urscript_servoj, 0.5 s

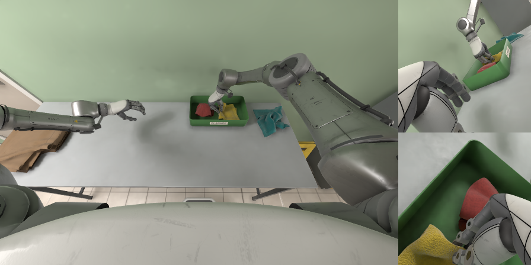R joints 81 25 -126 42 -31 48 100, 710 -125 845, 0 -40 -91, 0 91 -40, 2, tips 16 36 135, 26 53 135, 6 55 137, -11 52 132. L joints 64 75 -115 92 39 38 28, 604 340 918, 22 -41 -88, -42 78 -47, 49, tips 13 -18 134, 25 -83 135, 7 -83 135, -12 -85 132. Torso joints 809. Base. Head 0 57. Camera 127 2 1494, 54 0 -84, 0 -100 0
servoj([1.4213, 0.4289, -2.1941, 0.7331, -0.5468, 0.8441, 1.7404]) # right
rq_move(251) # right
set_thumb([0.016, 0.036, 0.135]) # right
set_index([0.026, 0.053, 0.135]) # right
set_middle([0.006, 0.055, 0.137]) # right
set_ring([-0.011, 0.052, 0.132]) # right
servoj([1.1183, 1.3131, -2.0009, 1.6083, 0.6876, 0.6660, 0.4941]) # left
rq_move(134) # left
set_thumb([0.013, -0.018, 0.134]) # left
set_index([0.025, -0.083, 0.135]) # left
set_middle([0.007, -0.083, 0.135]) # left
set_ring([-0.012, -0.085, 0.132]) # left
set_torso([0.809])
set_base([0.000, 0.000, 0.0000])
set_head([0.0006, 0.9987])

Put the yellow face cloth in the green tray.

servoj([1.3242, 0.5077, -2.0295, 0.7494, -0.4488, 0.8370, 1.5549]) # right
rq_move(130) # right
set_thumb([0.013, 0.017, 0.134]) # right
set_index([0.025, 0.085, 0.135]) # right
set_middle([0.007, 0.084, 0.136]) # right
set_ring([-0.011, 0.081, 0.131]) # right
set_base([0.000, 0.000, -0.0004])
set_head([0.0023, 0.9985])
